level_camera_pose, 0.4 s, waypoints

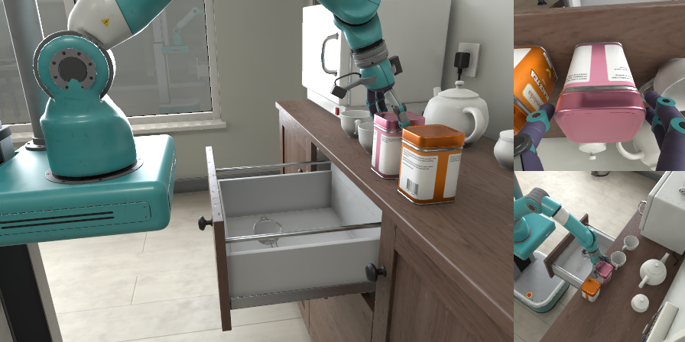R 252 188 752, 37 93 5, -14 0 99, 92, tips 0 -54 122, 10 52 123, -10 52 124. Camera 514, -1 34 94, 100 3 0
R563547438537593505486500599092t500500500i500500500m500500500

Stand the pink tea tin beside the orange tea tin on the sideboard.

R553529436537593505486500599106t500492501i500509500m500510500
